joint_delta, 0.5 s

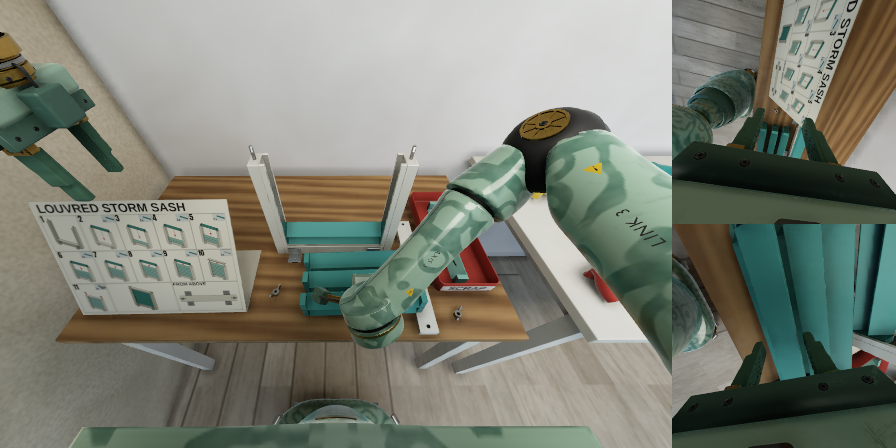R joints 104 5 -132 127 -158 88 20, 359 -62 811, 42 -6 -90, 91 2 42, 53. L joints 139 66 -107 112 -114 128 -90, 415 336 1122, 0 0 -100, 100 0 0, 53. Torso joints 289. Base. Head 0 50. Camera 163 0 1320, 64 0 -77, 0 -100 0

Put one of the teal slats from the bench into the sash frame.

R469505479458480473495500 B500500500 E501500
